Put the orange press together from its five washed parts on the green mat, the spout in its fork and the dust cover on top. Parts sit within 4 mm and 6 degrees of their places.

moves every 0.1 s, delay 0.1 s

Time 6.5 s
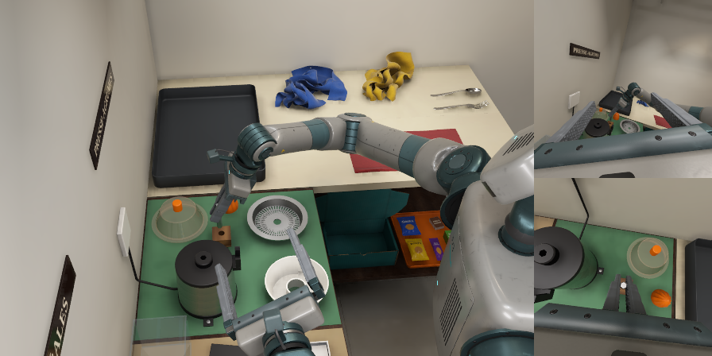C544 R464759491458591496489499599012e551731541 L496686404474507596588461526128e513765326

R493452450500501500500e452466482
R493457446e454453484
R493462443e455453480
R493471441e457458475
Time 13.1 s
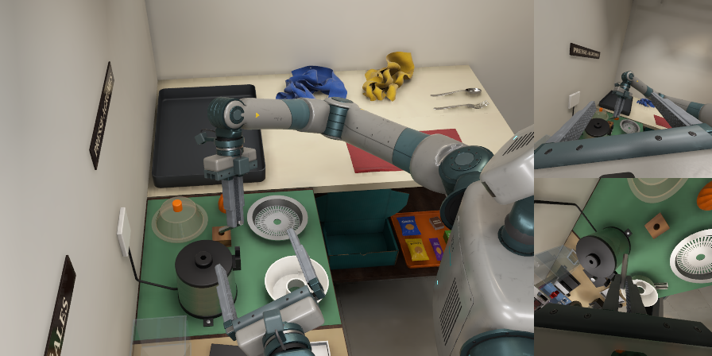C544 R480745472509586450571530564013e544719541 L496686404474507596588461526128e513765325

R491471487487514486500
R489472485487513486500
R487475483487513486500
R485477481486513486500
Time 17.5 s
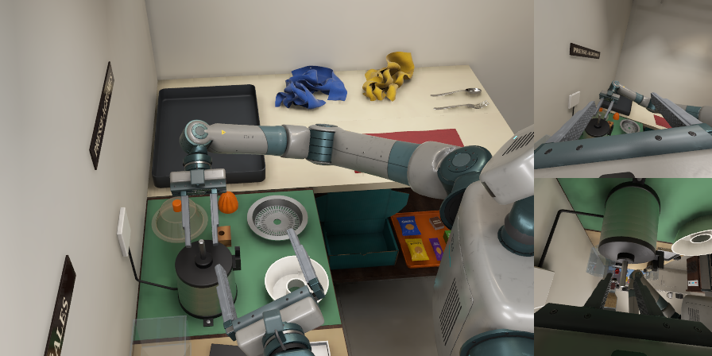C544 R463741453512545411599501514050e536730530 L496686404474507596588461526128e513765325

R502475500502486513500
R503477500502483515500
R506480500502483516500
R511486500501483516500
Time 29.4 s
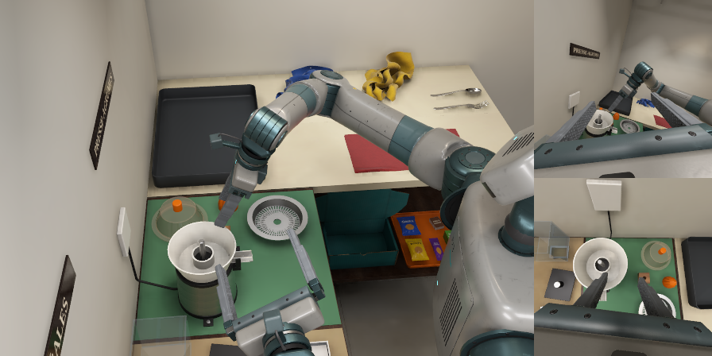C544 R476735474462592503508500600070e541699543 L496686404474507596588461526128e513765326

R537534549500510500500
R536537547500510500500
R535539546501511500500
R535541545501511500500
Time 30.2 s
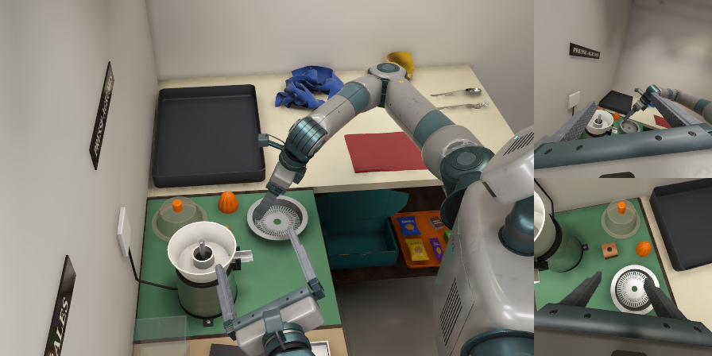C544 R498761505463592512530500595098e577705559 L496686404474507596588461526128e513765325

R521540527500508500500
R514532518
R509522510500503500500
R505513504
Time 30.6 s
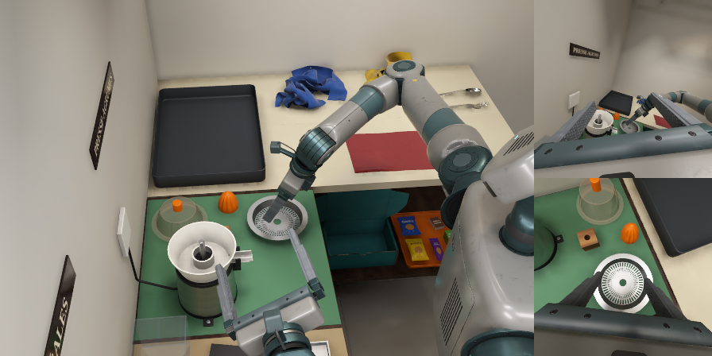C544 R505776515464592515539500592098e591704562 L496686404474507596588461526128e513765325

R502506501
hold
hold
hold
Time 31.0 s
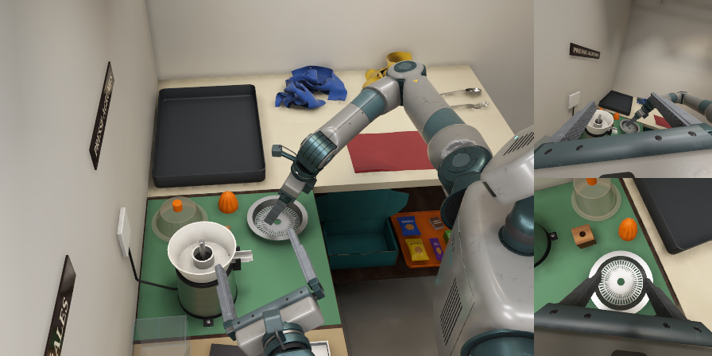C544 R505778515464592515539500592098e591705562 L495686404474507596588461526128e513765325

R500508498e495501499
R500517498
R500522497
R501520498501500500505
R501516498
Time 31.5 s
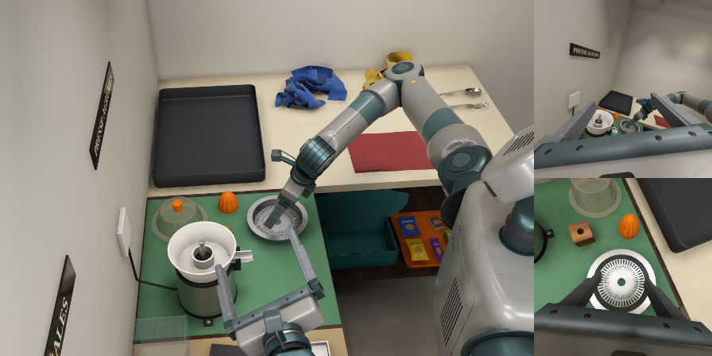C544 R505783515464592515539500592098e590706562 L495686404474507596588461526128e514765325

R501512499
R501508499
R501504499500500500510
hold
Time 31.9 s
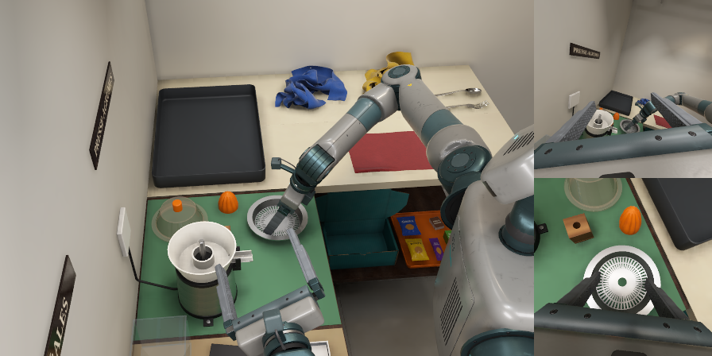C544 R505788515464592516539499592110e589708561 L496686404474507596588461526128e514765325

hold
hold
R500485498500499500500
R499469497500497500500
R495449493500494501500
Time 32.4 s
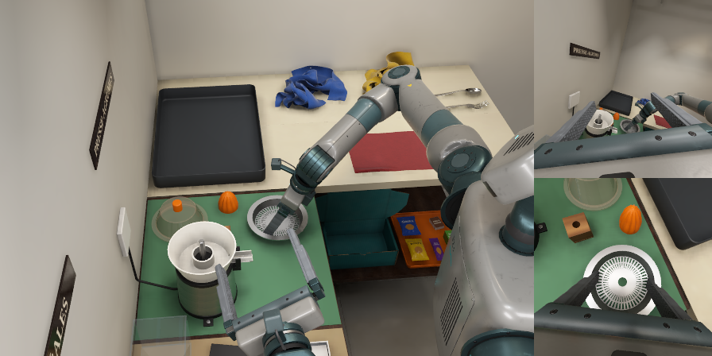C544 R505786514464592516539499592110e589707561 L495686404474507596588461526128e514765325

R493440488500491500500
R488436481500490500500
R483437475500489500500
R478441468500489500500e461494494
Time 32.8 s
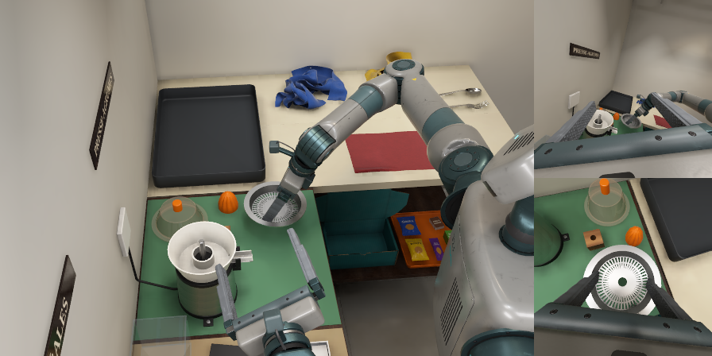C544 R502766510463592512529500596110e586703561 L496686404474507596588461526128e514765325

R474446464500489500500e452493491
R471451459500489500500e445495487
R468455456500489500500
R466460452500489500500
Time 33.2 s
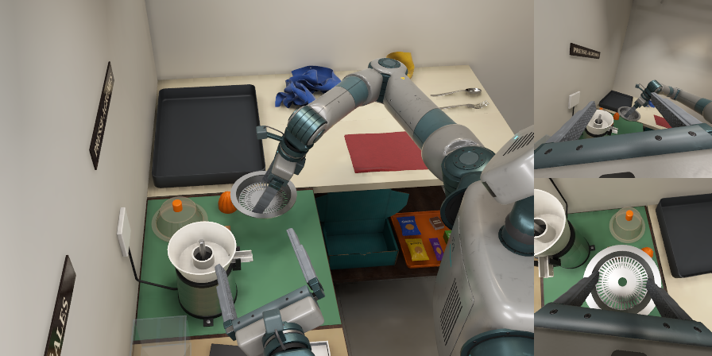C544 R494750500462592507518500598110e574701559 L495686404474507596588461527128e513765325

R465464450500489501500
R463468449500489501500
R463472448500489501500
R462476446500489500500e442491465
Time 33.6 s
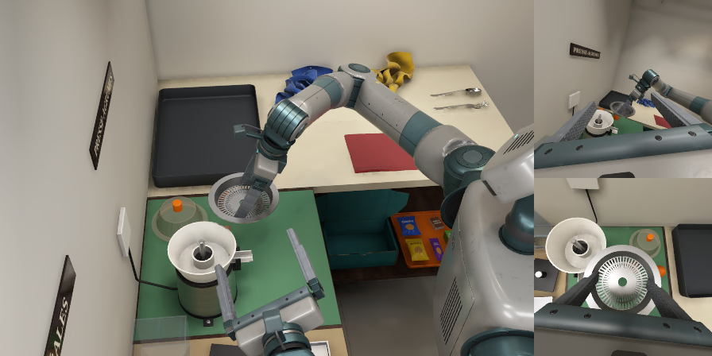C544 R482737483461592502505500600110e552700550 L495686404474507596588461527128e514765325

R462480445500489500500
R462484447500490501500
R465489450500490501500
R473500461500492501500
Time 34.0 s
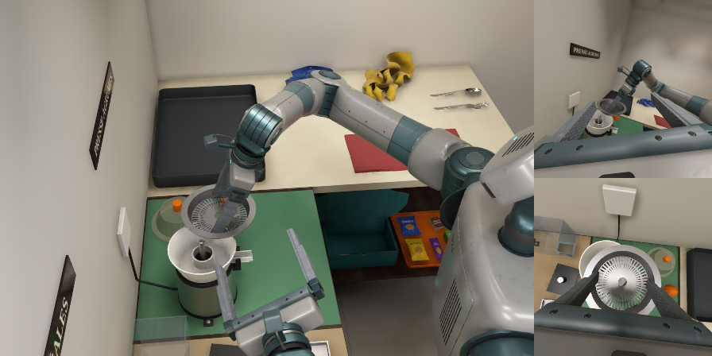C544 R469731464462592497492500600110e533697536 L495686404474507596588461527128e513765326

R482509473
R491513486500497501500
R497512494
R500507498
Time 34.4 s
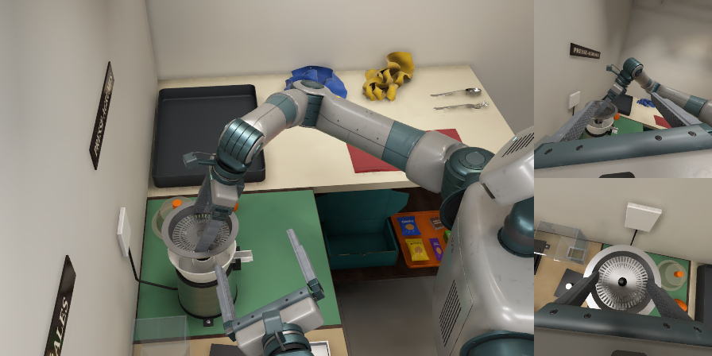C544 R461732453462592494484500599110e524698528 L495686404474507596588461526128e513765326

hold
hold
hold
R502510499
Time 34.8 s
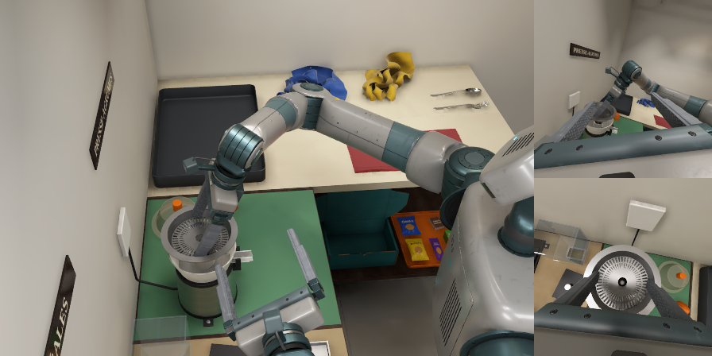C544 R461735453462592494484500599110e524699528 L496686404474507596588461526128e513765326

R502520500
R502527500
R502524500
R502519500
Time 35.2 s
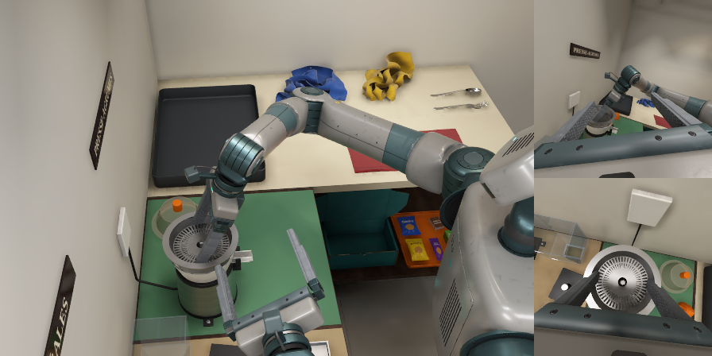C544 R461741453462592494484500599110e525703528 L495686404474507596588461526128e513765326

R502514499
R501509499
hold
hold
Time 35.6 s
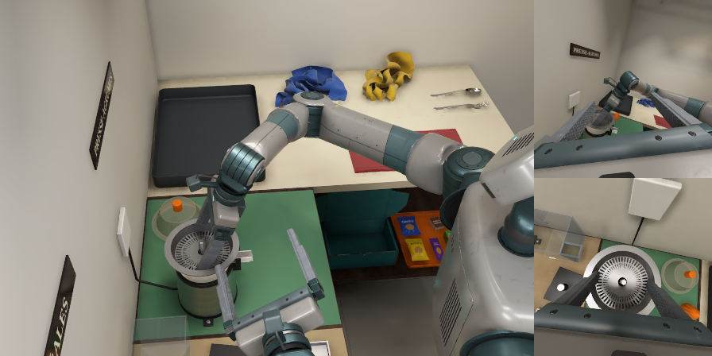C544 R461747453462592494484500599110e526706529 L495686404474507596588461526128e513765326

hold
R501498500500500500490
R501498500500500500490
hold
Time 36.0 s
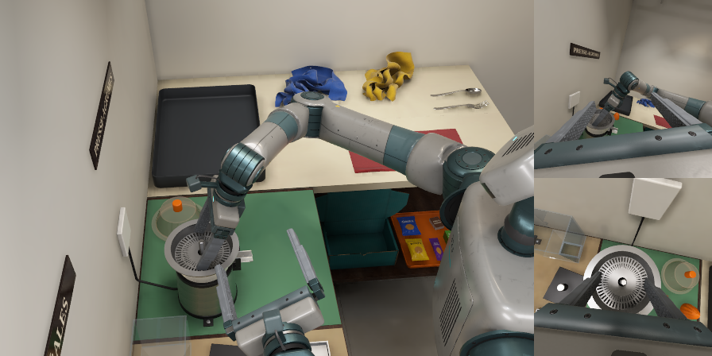C544 R461747453461592494484500599100e526706529 L496686404474507596588461526128e513765326

hold
R501497499
R501486499
R501473501500501500497
R503463511500502500500
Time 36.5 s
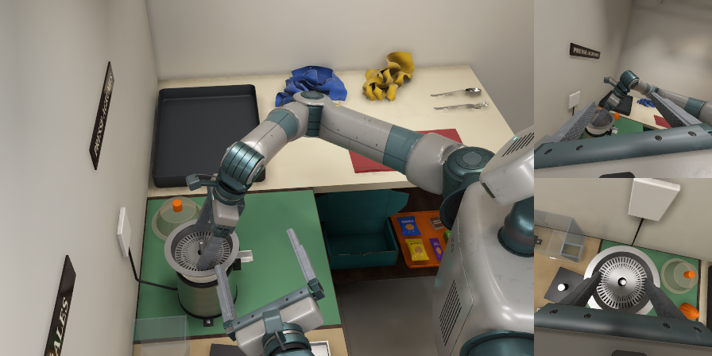C544 R461744453462592494484500599100e526706529 L495686404474507596588461526128e513765326

R504461523500503501500
R506471540500504501500
R508485553500505501500e532490529
R509499561500505500500
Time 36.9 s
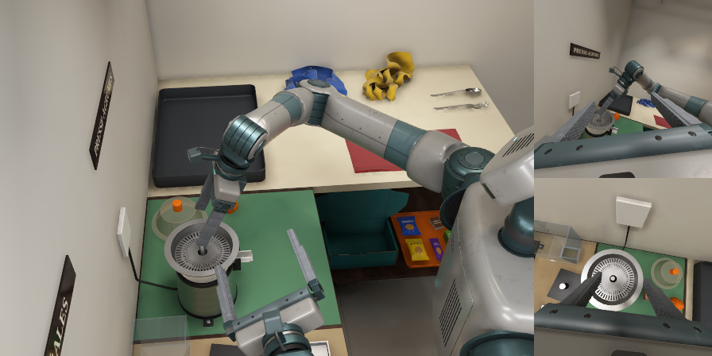C544 R462733462461592495487500599097e528700532 L496686403474507596588461526128e513765326

R510508563500506500500
R510515562500505501500
R509519561500506501481
R509523559500505501500
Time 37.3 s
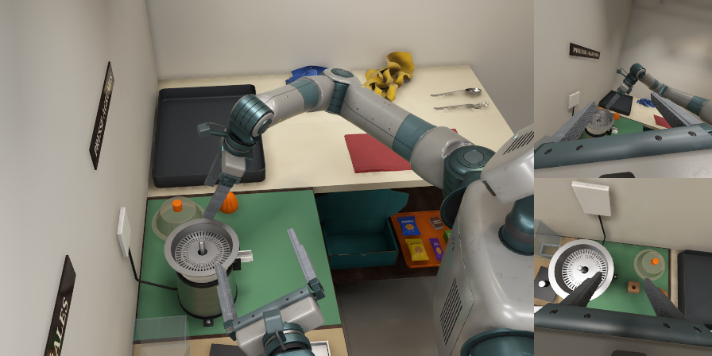C544 R465737486460592498495500600083e547700547 L496686404474507596588461526128e514765325

R508526558500506501500
R508529557501506501500
R508531555501506501500
R508535553501505501500
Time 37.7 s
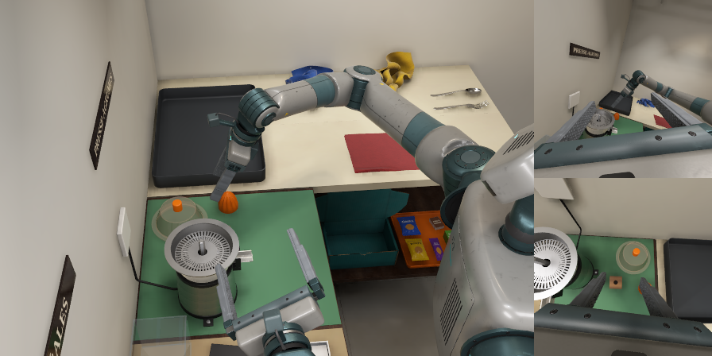C544 R467747507459591500502500600078e562703554 L496686404474507596588461526128e514765325

R508537550500505501500
R507540546500505501500
R506541540500505501500
R505539530501504501500
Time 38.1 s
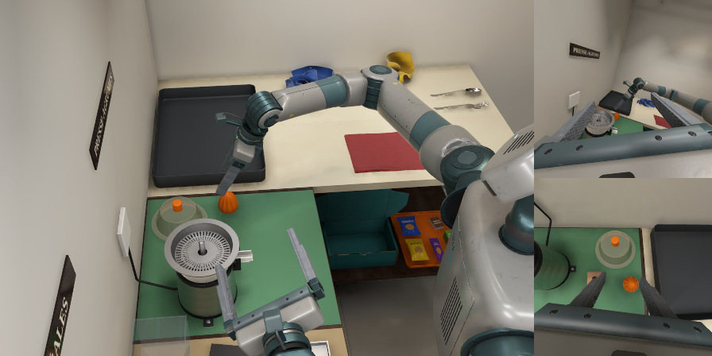C544 R469761523458591503507501600078e573706558 L496686404474507596588461526128e514765325

R504534520501504501500e509504502
R503525510e504502501
R502515504e501503500
R501507501
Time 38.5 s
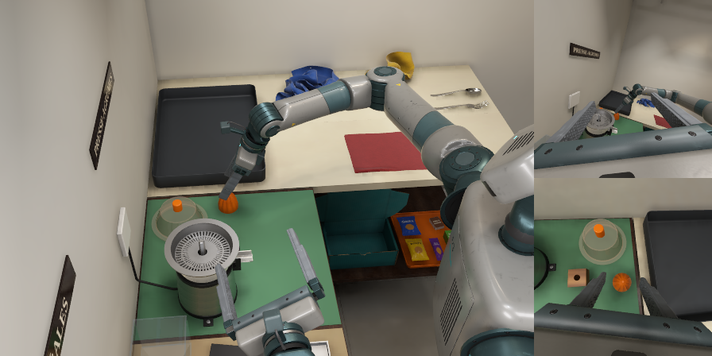C544 R469771529458591505511500599078e576707559 L495686404474507596588461526128e513765325

hold
hold
hold
R500514499
R500528499
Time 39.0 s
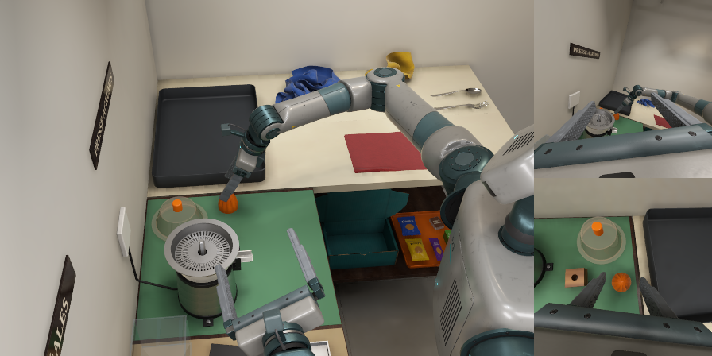C544 R469772529458591505511500599078e576708559 L496686404474507596588461526128e514765325

R500537499
R500534499
R501527499
R501520499
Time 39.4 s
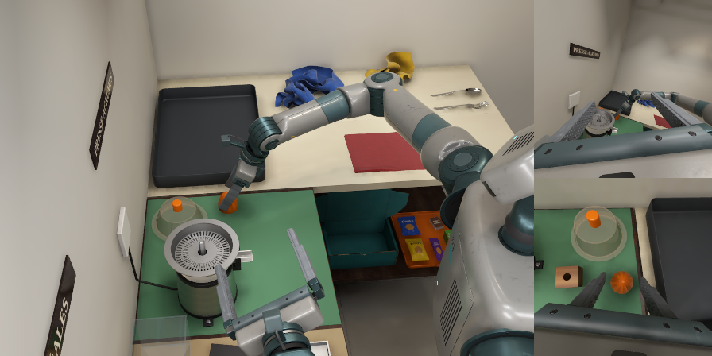C544 R469783529458591505511500599078e576711558 L495686404474507596588461526128e514765325

R501511499
hold
hold
hold
